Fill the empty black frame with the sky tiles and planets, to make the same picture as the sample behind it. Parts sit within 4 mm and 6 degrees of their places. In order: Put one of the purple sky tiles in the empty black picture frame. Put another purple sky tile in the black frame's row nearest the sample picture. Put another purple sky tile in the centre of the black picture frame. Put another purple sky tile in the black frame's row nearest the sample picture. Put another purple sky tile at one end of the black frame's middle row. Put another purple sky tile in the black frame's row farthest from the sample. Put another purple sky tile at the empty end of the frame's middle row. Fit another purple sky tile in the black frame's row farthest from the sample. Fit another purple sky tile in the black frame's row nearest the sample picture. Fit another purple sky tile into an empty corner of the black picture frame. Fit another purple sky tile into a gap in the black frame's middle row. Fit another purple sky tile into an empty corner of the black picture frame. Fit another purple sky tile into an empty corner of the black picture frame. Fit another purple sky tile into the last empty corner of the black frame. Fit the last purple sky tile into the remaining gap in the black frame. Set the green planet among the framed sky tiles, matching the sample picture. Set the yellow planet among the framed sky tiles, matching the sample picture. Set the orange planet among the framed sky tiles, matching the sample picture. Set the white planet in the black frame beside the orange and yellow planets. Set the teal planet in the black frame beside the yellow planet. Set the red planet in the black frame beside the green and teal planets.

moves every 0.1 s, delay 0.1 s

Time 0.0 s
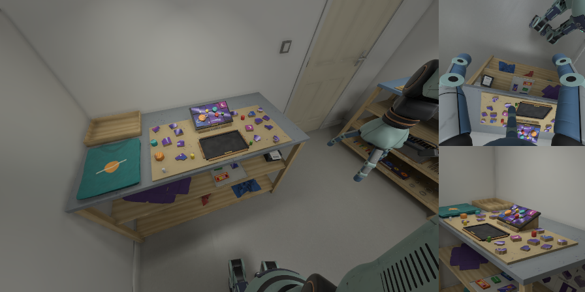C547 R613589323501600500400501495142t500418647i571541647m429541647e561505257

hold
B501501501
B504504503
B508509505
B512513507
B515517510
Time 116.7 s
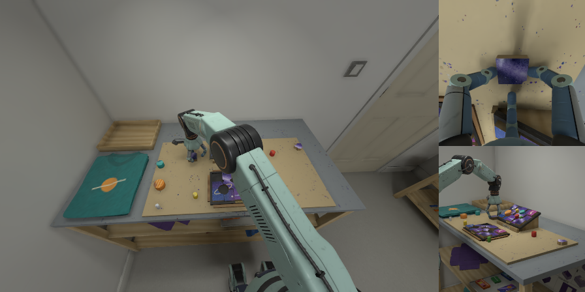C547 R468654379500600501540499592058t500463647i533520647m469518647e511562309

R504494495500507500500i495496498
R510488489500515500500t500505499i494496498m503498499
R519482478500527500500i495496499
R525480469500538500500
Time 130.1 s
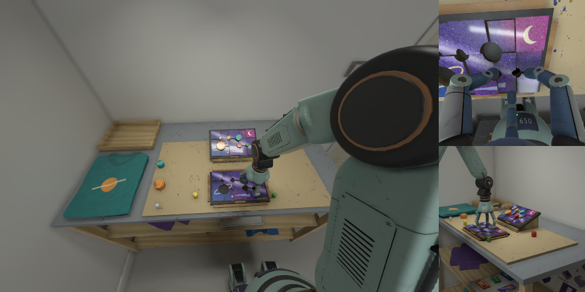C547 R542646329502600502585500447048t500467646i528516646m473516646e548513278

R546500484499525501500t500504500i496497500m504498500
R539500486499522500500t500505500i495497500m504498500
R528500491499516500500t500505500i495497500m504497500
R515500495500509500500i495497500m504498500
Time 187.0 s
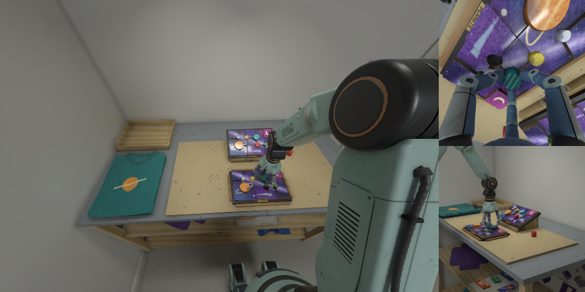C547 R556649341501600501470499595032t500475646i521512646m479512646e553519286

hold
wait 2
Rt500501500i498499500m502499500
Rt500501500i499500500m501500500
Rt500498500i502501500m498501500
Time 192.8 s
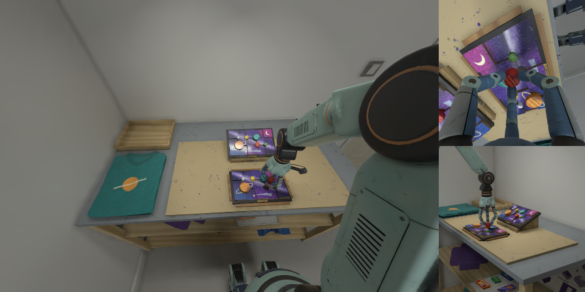C547 R559641333501600501424501435024t500479646i518510646m484510647e554513277

R496500495
hold
hold
hold
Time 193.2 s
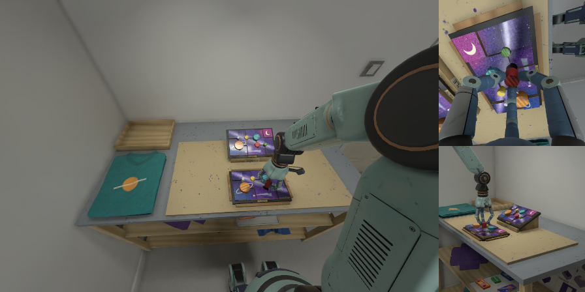C547 R556641330500600501433501426024t500479646i518510646m484510647e553512274

R500507500500500501500
R501513500501499503500
R501514500
R500511500501500501500
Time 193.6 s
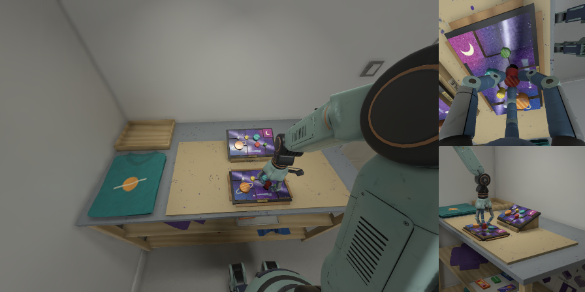C547 R557644330498600501433499426024t500479646i518510646m484510647e554513277

hold
R499502500
R499504500
R500507500
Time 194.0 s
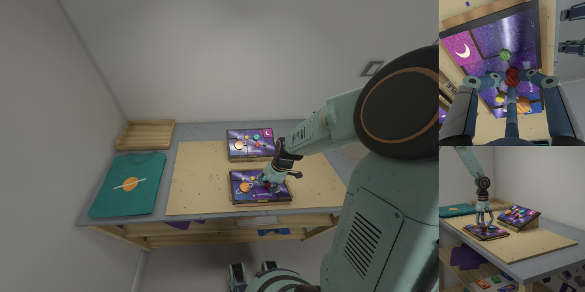C547 R556647330497600502433499426024t500479646i518510646m484510647e554514279

R500505500
R500503500
R500502500
R500502500
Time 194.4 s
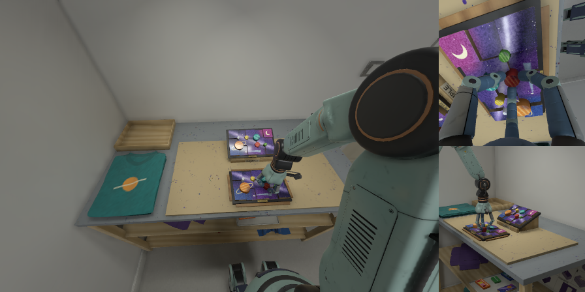C547 R556649330497600502433500426024t500479646i518510646m484510647e554515280

hold
hold
hold
Rt500501499i498499499m501499499
Rt500499500i499500500m501500500
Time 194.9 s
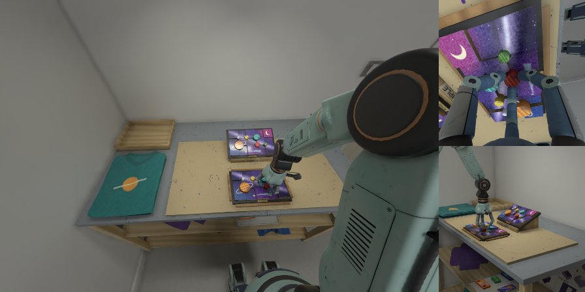C547 R556650330497600502433499426024t500479646i518510646m484510647e554515281

Rt500498500i502501500m498501500
Rt500498500
Ri502501500m498501500
Rm497502500
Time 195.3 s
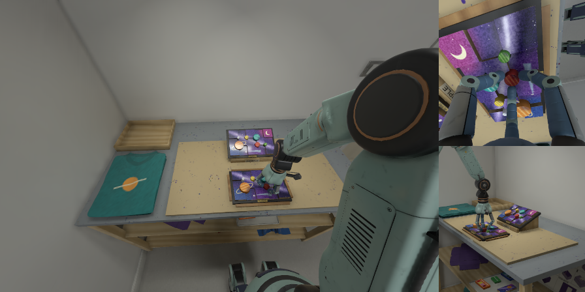C547 R556650330497600502433500426028t500477646i520511646m482510647e554515281

R500496500
R500488500
R500481500t500499500i501501500
R500479500
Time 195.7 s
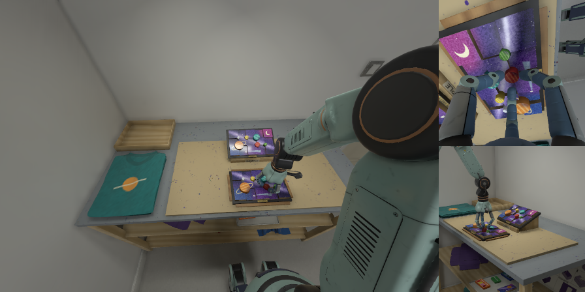C547 R556646330497600502433500426031t500477646i521511646m480512647e554514279

R499479498t500497500i503502500m497502500
R498477494
R496476489t500494500i505503500m494503500
R493476485m496502500
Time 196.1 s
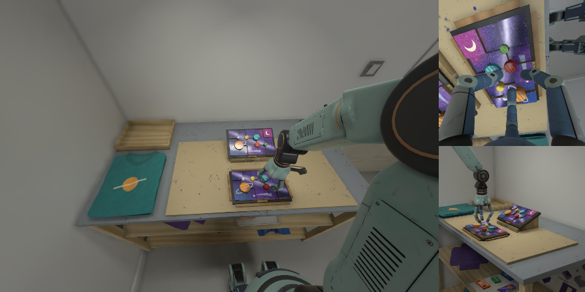C547 R556636328497600502433500426037t500474646i523513646m477513647e554510270

R492477483t500492500i506504500m494504500
R492478481t500495500
R492480481t500493500i506504500m494504500
R492483483
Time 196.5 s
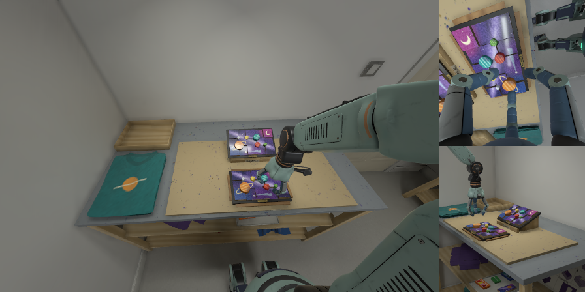C547 R552626320497600503433500426051t500466646i529517647m471517647e553505257

R493487486t500496500i504502500m496502500
R496491490
R498495495
R499499498
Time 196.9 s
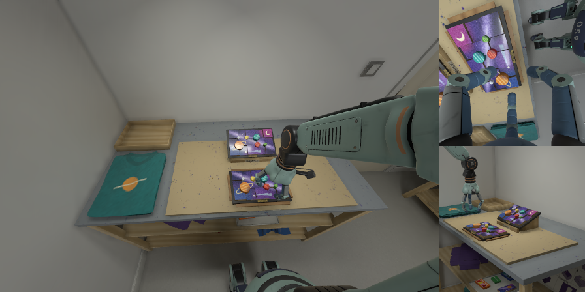C547 R550621315497600503433500426060t500462646i533519647m467519647e552503248

hold
hold
hold
hold
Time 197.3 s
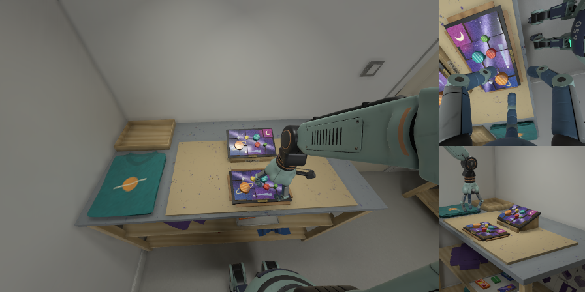C547 R550621315497600502433500426061t500462646i533519647m467519647e552503247

hold
hold
hold
hold
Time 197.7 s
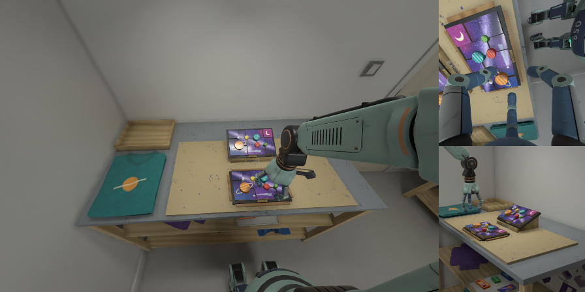C547 R550621315497600502433500426061t500462646i533519647m467519647e552503247

hold
hold
hold
hold
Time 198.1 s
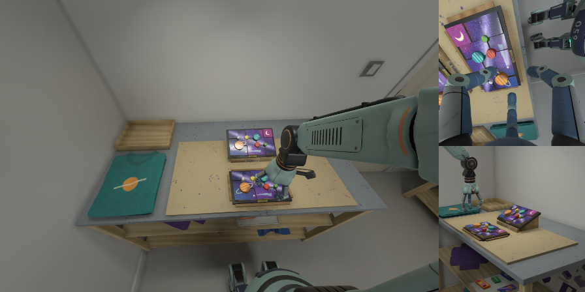C547 R550621315497600502433500426061t500462646i533519647m467519647e552503247

done
